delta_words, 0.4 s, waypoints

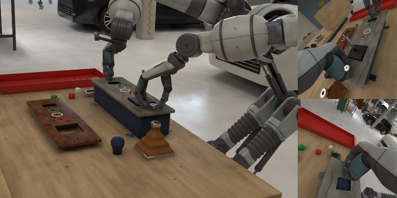R -146 483 1792, -1 100 0, -26 0 97, 32, tips 21 32 153, 30 84 155, 6 84 154. L 45 482 1436, 0 100 -2, 98 0 -21, 32, tips 22 -32 153, 30 -84 154, 6 -84 155. Base. Camera 606, 2 31 95, 100 -6 0

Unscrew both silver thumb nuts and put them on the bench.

R up 1 cw 26 close 1t500500500i500500500m500500500 L right 1 near 1 tipaway 1 cw 26 tipright 1 open 1t500500500i500499501m500500500 B500500500
